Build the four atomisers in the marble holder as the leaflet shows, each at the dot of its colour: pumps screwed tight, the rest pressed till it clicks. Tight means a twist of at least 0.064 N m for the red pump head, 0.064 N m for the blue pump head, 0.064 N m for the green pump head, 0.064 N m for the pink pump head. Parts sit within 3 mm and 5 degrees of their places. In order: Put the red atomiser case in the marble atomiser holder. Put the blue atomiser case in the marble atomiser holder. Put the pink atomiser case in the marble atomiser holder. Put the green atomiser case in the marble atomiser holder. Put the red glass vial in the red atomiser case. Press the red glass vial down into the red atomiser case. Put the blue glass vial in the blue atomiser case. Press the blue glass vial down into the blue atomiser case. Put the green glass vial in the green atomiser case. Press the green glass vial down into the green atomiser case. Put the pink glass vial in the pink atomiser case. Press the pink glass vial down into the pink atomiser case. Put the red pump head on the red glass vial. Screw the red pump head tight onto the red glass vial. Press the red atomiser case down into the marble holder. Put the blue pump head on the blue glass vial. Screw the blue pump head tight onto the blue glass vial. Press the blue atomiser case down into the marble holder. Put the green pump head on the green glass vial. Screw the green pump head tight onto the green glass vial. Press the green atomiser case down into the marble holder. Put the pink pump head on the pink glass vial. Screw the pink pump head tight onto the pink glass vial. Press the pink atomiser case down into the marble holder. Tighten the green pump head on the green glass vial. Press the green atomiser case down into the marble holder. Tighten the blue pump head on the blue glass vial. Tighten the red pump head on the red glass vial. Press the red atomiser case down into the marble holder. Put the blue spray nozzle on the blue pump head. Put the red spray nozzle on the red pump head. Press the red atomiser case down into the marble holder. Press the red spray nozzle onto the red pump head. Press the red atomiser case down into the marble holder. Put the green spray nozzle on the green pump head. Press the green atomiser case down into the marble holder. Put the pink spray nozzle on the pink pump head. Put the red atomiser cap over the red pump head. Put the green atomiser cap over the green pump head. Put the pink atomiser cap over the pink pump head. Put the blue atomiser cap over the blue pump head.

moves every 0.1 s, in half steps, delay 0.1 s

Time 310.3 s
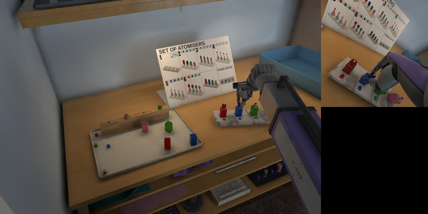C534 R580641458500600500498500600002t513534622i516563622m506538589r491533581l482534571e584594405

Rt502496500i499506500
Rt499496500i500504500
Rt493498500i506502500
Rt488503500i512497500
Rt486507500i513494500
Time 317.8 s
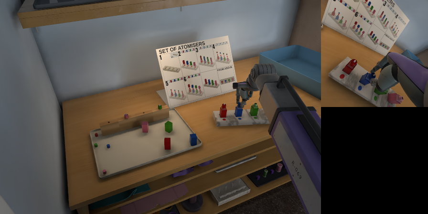C534 R580641458500600500498500600000t510535622i520561622m506539589r491533581l482534571e584594405

Rt507506498
Rt504499499i498502500
Rt502497499i498505500
Rt501496500i499506500
Rt497497500i502504500
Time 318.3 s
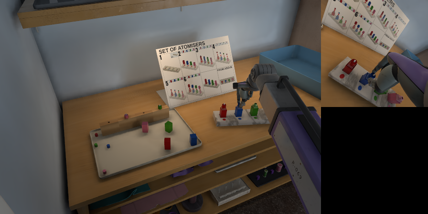C534 R580641457500600500498500600005t516532621i515565623m506538589r491533581l482534571e584594405

R500500500t491500500i508500500
Rt486504500i512496500
Rt487507500i512493500
Rt493507500i506493500
Rt501507499i500493499
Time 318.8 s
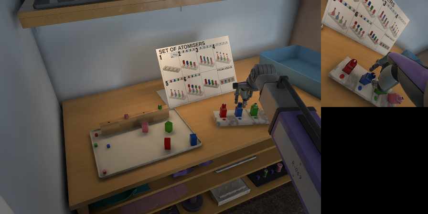C534 R580641458500600500498500600001t501535622i529563623m506538589r491533581l482534571e584594405

Rt505507499i496493498
Rt507506500i496495499
hold
Rt505504499i497498500
Rt506504499i496499500
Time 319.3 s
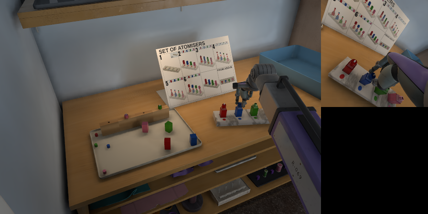C534 R580641458500600500498500600000t504537622i526558622m506539589r491533581l482534571e583594405

Rt508503498i496499499
Rt509503498i495499499
Rt509504498i495498499
Rt508504498i494497499
Rt507505498
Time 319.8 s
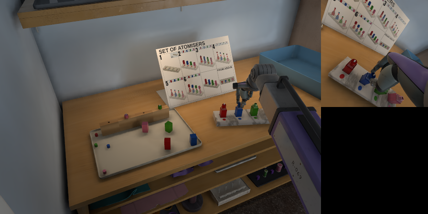C534 R580641458500600500498500600001t511535622i519562622m506538589r491533581l482534571e584595405

Rt504500500i498501500
Rt503498500i500503501
Rt502496499i499506500
Rt499496499i500505500
Rt493498500i505502500
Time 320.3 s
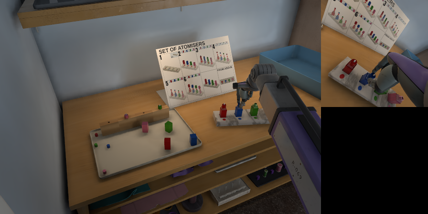C534 R580641458500600500498500600005t516532622i516566623m506538589r491533581l482534571e584594405

Rt488502500i511497499
Rt486506501i513494500
Rt491508500i509493500
Rt498508500i502493500
Rt504508499i497493499
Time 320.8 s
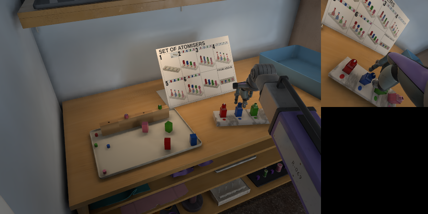C534 R580641458500600500498500600000t501536622i529562623m506538589r491533581l482534571e584594405

Rt506508499i495493499
Rt506506499i497496499
Rt506504499i498498500
Ri497499500
Rt507503499i496499500
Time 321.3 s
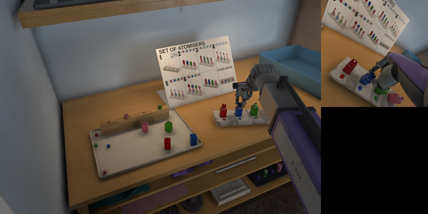C534 R580641458500600500498500600000t504537622i525558622m506539589r491533581l482534571e583594405

Rt508503498i495499499
Rt509503498i495499499
Rt509504498i495498499
Rt508505498i496497499
Rt507506498
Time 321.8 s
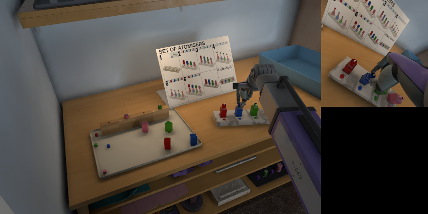C534 R580641458500600500498500600001t512534622i518562622m506538589r491533581l482534571e584595405

Rt503499499i498502500
Rt502496499i499505500
Rt501496500i499505500
Rt496497500i503504500
Rt490501500i509500500
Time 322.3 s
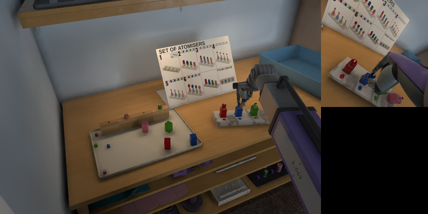C534 R580641458500600500498500600007t516531621i515567622m506538589r491533581l482534571e584594405

Rt486505500i513496500
Rt488507500i511493500
Rt495507500i505493500
Rt502507500i499493499
Rt506508499i496493498
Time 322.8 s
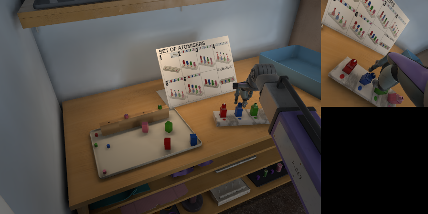C534 R580641458500600500498500600000t501536622i529561622m506539589r491533581l482534571e584594405

Rt506506500i496495499
Rt505505499
Rt506504499i497499500
Rt506504499i496499500
Rt508503498i495499499
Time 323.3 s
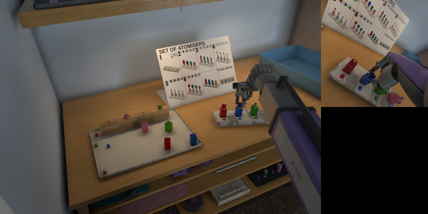C534 R580641458500600500498500600000t504537622i525558622m506539589r491533581l482534571e583594405

Rt509503498i495499499
Rt509504498i495498499
Rt508505498i495497499
Rt507505498
Rt504500499i498501500
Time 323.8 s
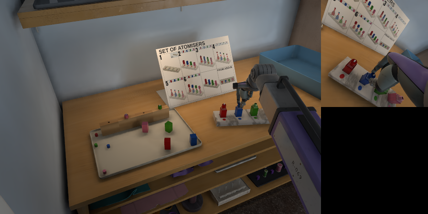C534 R580641458500600500498500600001t513534622i517563622m506538589r491533581l482534571e584595405

Rt502497499i499504500
Rt501496500i499506501
Rt498497500i501504500
Rt492499500i507501500
R501500498t487503500i512496500
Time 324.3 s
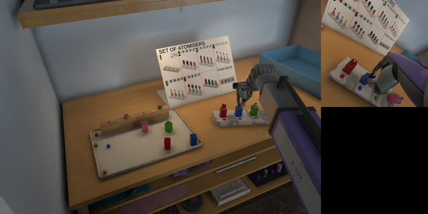C534 R580641458500600500498500600008t514530622i516568623m506538589r491533581l482534571e584594405

Rt487506500i513494500
Rt492507500i507493500
Rt500508500i501493499
Rt504508499i496493498
Rt506508499i495493498
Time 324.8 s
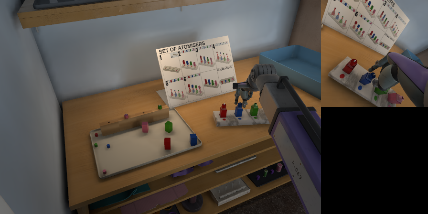C534 R580642457500600500498500600000t501537622i528559622m506539589r491533581l482534571e584595405

Rt506505499i497497499
Ri498498500
Rt506504499i497499500
Rt507503499i496499500
Rt509503498i495498499
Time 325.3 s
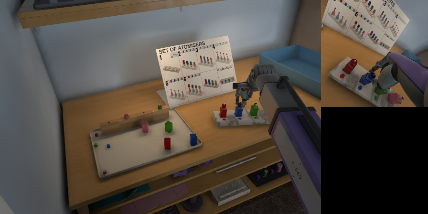C534 R580642457500600500498500600000t504538622i525559622m506539589r491533581l482534571e584595405

Rt509503498i495498499
Rt509504498i495497499
Rt507505498i496496499
Rt506505498
Rt503498500i498503500
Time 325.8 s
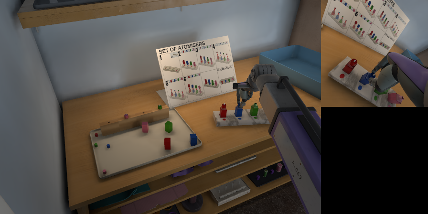C534 R580642457500600500498500600001t514534622i516563622m506538589r491533581l482534571e584595405

Rt502495500i499506500
Rt500496500
Rt494498500i504503500
Rt488502500i510498500
Rt486506500i513494500
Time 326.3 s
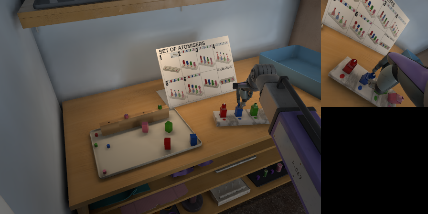C534 R580642457500600500498500600008t514530622i516568622m506538589r491533581l482534571e584595405

Rt490507500i510493500
Rt497507499i504493499
Rt503507499i498493499
Rt506508499i496493499
Rt506506499i496496499
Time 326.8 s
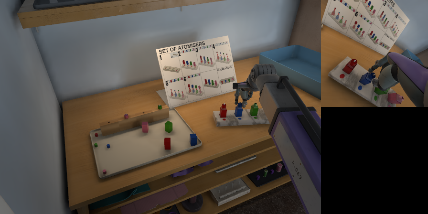C534 R580642457500600500498500600000t503538622i528558622m506539589r491533581l482534571e584595405

Rt505504499
Rt506504499i497499500
Rt507503499i496499500
Rt508503499i495499500
Rt508503498i494499499
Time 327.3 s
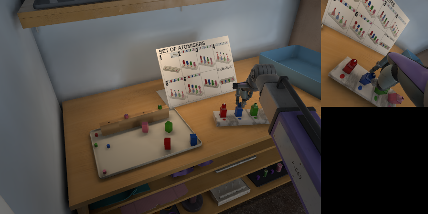C534 R580642458500600500498500600000t506537622i523560622m506539589r491533581l482534571e584595405

Rt509504498i495498499
Rt508505498i496497499
hold
Rt503499500i498502500
Rt502496499i498505500
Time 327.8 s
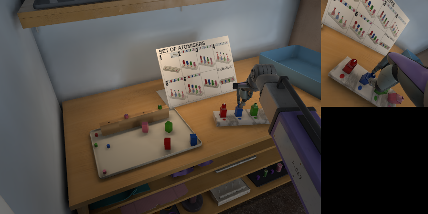C534 R580642458500600500498500600002t514534622i516562622m506538589r491533581l482534571e584595405

Rt502496499i499506500
Rt497497500i502504500
Rt491500500i508500500
Rt486504500i512496500
Rt487507500i512493500
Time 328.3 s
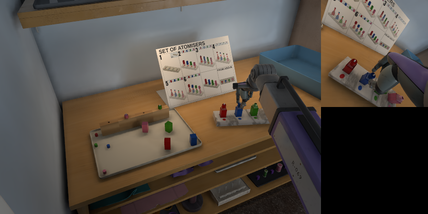C534 R580642457500600500498500600008t512530622i518568623m506538589r491533581l482534571e584595405

Rt494507500i506493500
Rt501508500i500493499
Rt506508499i496493498
Rt507506500i496495499
hold
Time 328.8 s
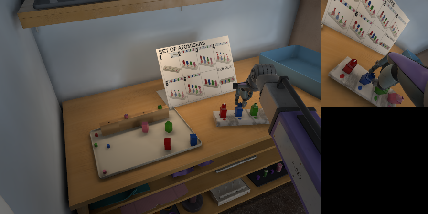C534 R580642457500600500498500600000t503538622i527557622m506539589r491533581l482534571e584595405

Rt505504499i497498500
Rt506504498i496499499
Rt507503498i495499499
Rt508503498i495499499
Rt509504498i495498499
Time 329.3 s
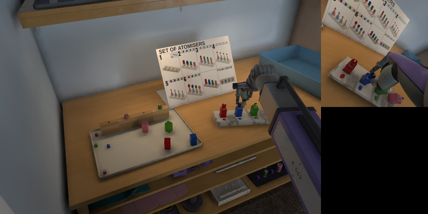C534 R580642458500600500498500600000t507536622i522560622m506539589r491533581l482534571e584595405

Rt508504498i495497499
Rt507505498
Rt504500500i498501500
Rt502498500i499503500
Rt502495500i499506500
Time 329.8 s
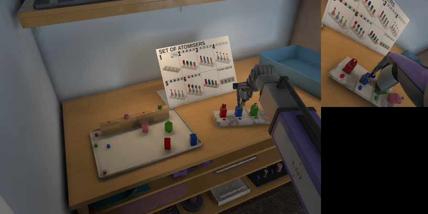C534 R580642457500600500498500600002t515534622i516563622m506538589r491533581l482534571e584595405

Rt499496500i500504500
R498500499t494498500i506502500
Rt487503500i511497500
Rt486507500i513494500
Rt491508499i509493499
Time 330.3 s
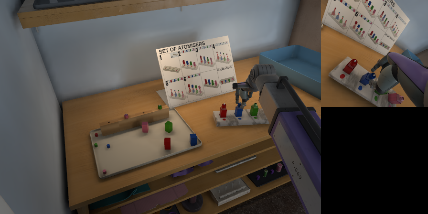C534 R580642458500600500498500600008t510530622i521567623m506538589r491533581l482534571e583595405

Rt498507499i502493499
Rt504507499i497493499
Rt506507499i495493499
Rt506505499i497496499
Ri497498499
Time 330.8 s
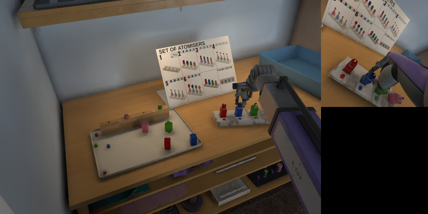C534 R580642458500600500498500600000t503538622i526557622m506539589r491533581l482534571e583595405

Rt506504499i497499500
Rt507503499i496500500
Rt508503499i495499500
Rt509503498i495498499
Rt509504498i495498499
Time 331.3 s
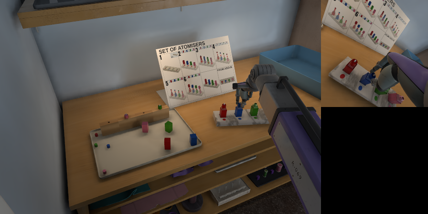C534 R580642458500600500498500600000t508535622i521561622m506539589r491533581l482534571e583595405

Rt508505498i496497499
Rt507506498
R501498498t503499500i498503500
Rt502496499i499506500
Rt501496500
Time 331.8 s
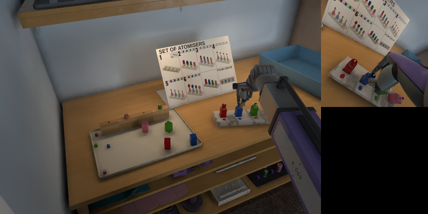C534 R580642457500600500498500600003t515533622i516564622m506538589r491533581l482534571e583595405

Rt496497500i503503500
Rt490501500i509499500
Rt486505500i513495500
Rt488507500i511494500
Rt495507500i505493499
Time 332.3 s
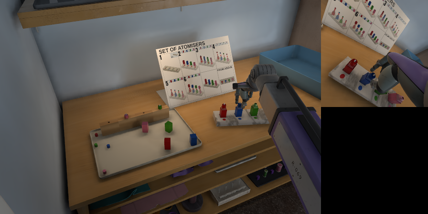C534 R580642457500600500498500600004t504533622i526565623m506538589r491533581l482534571e583595405

Rt502507500i499493499
Rt506508499i496493498
Rt506506499i496495499
Rt505505499i497498500
Rt505504499i497499500
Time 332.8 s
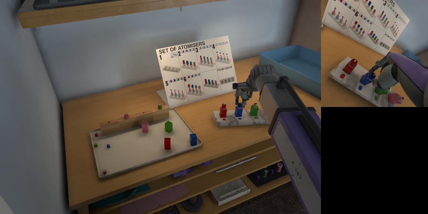C534 R580642457500600500498500600000t504538622i526557622m506539589r491533581l482534571e583595405

Rt506504499i496499500
Rt508503498i496499499
Rt509503498i495499499
Rt510504498i495498499
Rt509504498i495497499
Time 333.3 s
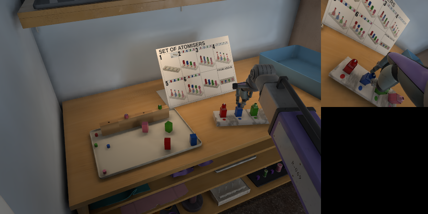C534 R580642457500600500498500600000t508535622i520561622m506539589r491533581l482534571e583595405

Rt508505498
Rt505505498i498496499
Rt504501499i499499500
Rt503497500i499504500
Rt503496500i499506500
hold
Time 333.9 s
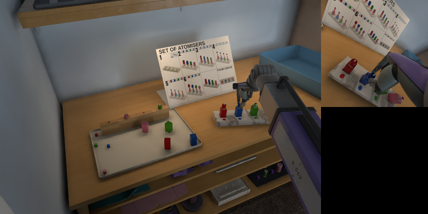C534 R580642458500600500498500600003t514533622i515564622m506538589r491533581l482534571e584595405

hold
Rt499499500i500501500
hold
Rt500499500
Rt500498500i500499500m500498498r500499498l500499500
Rr500499497l500499499
Rr500499497
R500496500500494500500
R500490500500486500500
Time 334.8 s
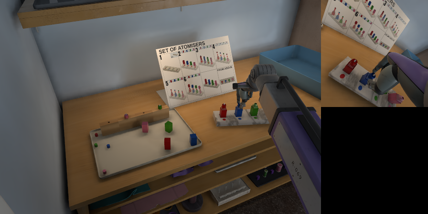C534 R580642457500600500498500600009t515528622i515568623m506537587r491532579l482533571e583595405

R502484501500478500500
R502480501500470500500
R502478499500466500500
R502478499499466502500
R502480499499472502500
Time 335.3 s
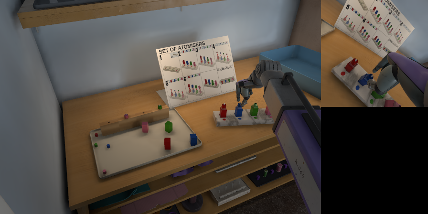C534 R580638458501600500479500598009t515528622i515568623m506537587r491532579l482533570e588592406

R500484500499478502500
R500490500500486500500
hold
hold
hold
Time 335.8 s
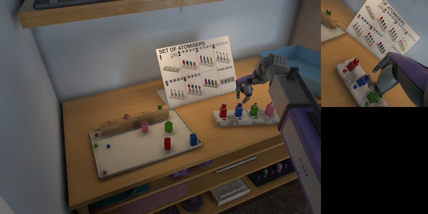C534 R580635458500600500463500593009t515528622i515568623m506537587r491532579l482533570e592589408

Ri500501500
Rt500493502i501504500m500502506
Rt500483503i502519500m499517523
Rt500473502i505529498m498547535
Rt500472499i507528496m498556528
Rt500479498i505518496m501543513
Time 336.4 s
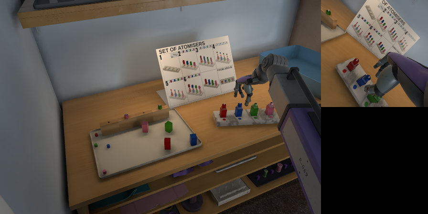C534 R580635458500600500464500593055t515508625i518590622m504565618r491532579l482533570e592589408

Rt500489499i504509498m502522502
Rt500494499i502504499m502513499
Rt500497499m501510499
R501502498t500501499i501498500m500497499
R501512498t500505500i500495502m500490500
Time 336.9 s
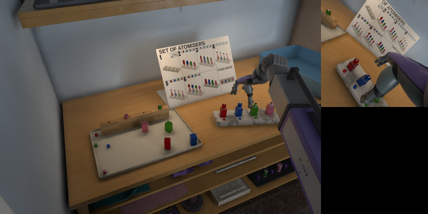C534 R580635458500600500464500593093t515491623i524603619m506602623r491532579l482533570e592589408

R499520498498502499500t500508500i500492502m500488500
R498524499t500510500i500492502m500489500
R500520500t500511500i500492502m500490500
R500516500t500511500i500493502m500489500
R501512498t500510500i500492501m500489500
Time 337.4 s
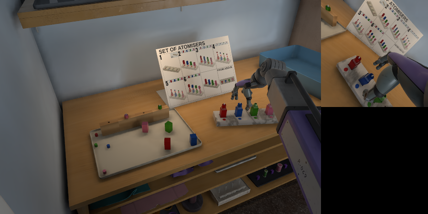C534 R580640458500600499464501593070t515504622i524592622m506585623r491532579l482533570e591593409

Rt500509500i500490501m500489500
Rt500507500i500489500m500489500
Rt500506500i500489500m500495500
Rt500506500i500491500m500496500
Rt500507500i500494500
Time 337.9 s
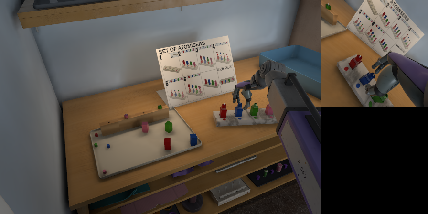C534 R580642458500600499464501593043t515516622i524577623m506571623r491532579l482533570e591594408

Rt500508500i500494500
Rt500500499i500498500
Rt500503498i500494499m500497499r500499497l501500499
Rt500501500i500498500m500499500r500500499l500500501
Rt500504500i500495500m500496500l500500501
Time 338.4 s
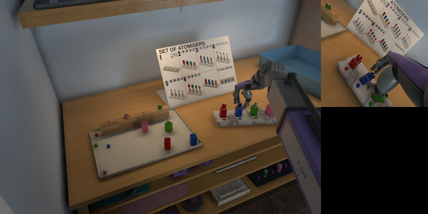C534 R580642458500600499464501593031t515522621i524569623m506568622r491531578l482532570e591594408

Rm500496500
Rt500504500i500495500m500496500
Rt500504500i500495499m500496500
Rt500504500i500494499m500496500
Rt499504500m500496500
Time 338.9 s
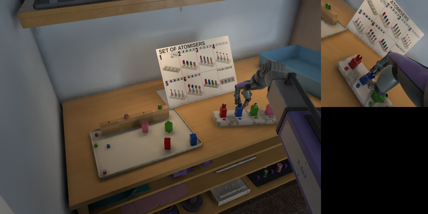C534 R580642458500600499464501593020t516527622i524562623m506563623r491532578l482532571e591594408

Rt499504500i500498500m500496500
Rt500504500i500503500m500496500
Rt500504500m501500500
Rt500505500i500503500
Rt500502500i500503500
